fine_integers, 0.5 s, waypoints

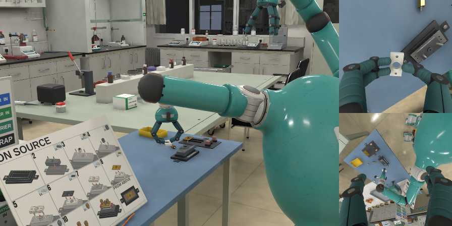R 283 64 507, -3 26 -97, -99 -14 -1, 126, tips 0 -75 146, 12 74 147, -12 74 147. L 381 409 72, 0 0 -100, -17 -99 0, 20, tips 0 21 129, 12 -16 131, -12 -16 130. Base. Camera -1019 911 567, 91 -33 -24, -35 -94 -1
28316,6381,50714,-22330,19272,2834,12610,0,-7489,14558,1151,7364,14674,-1152,7365,14673,38126,40927,7222,-31272,2598,-56,1975,0,2058,12947,1151,-1612,13094,-1152,-1642,13033,0,0,0

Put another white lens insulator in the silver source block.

28328,6381,50709,-22329,19271,2839,12610,0,-7487,14560,1151,7360,14675,-1152,7360,14675,39113,34772,8419,-29831,10062,-52,516,0,1605,12704,1152,-1021,12799,-1151,-1354,12921,-1,1,-1
